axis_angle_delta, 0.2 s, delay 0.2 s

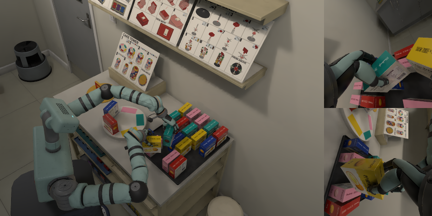R 546 4 232, 53 -18 -83, 33 94 0, 41, tips 13 12 105, 17 65 105, 3 66 105. L 669 38 232, 0 0 -100, -79 61 0, 41, tips 12 -11 105, 18 -64 106, 3 -65 106. Base. Camera 258 -928 1417, 25 68 -69, 94 -34 1

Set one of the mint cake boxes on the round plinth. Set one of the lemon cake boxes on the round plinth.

right position: 0.0 -0.2 0.0; gripper: 2.6; thumb: 0.0 1.6 -0.3; index: 0.0 -1.0 -0.1; middle: 0.0 -0.5 -0.1
left position: 0.0 -0.2 0.0; gripper: 2.6; thumb: 0.0 -1.2 -0.1; index: 0.0 0.8 -0.1; middle: 0.0 0.5 -0.1
base: -0.1 0.8 2.7
